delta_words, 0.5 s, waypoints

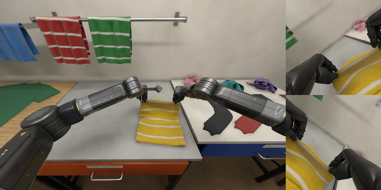R 192 397 471, -13 98 16, -12 -17 98, 0, tips 16 39 124, 22 51 126, 5 49 125, -13 47 122, -27 49 109. L 11 397 484, 13 98 16, -12 18 -98, 0, tips 17 -38 125, 22 -53 126, 3 -49 126, -13 -47 122, -27 -49 109. Base. Head 0 30. Camera 681, 0 60 80, 100 0 0

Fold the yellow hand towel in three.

R left 3 up 16 near 55 tipaway 9t505539478i497475487m500489494l500500500 L left 3 up 16 near 54 tipaway 9t504457475i497524488m502513493l500500500 B500500500
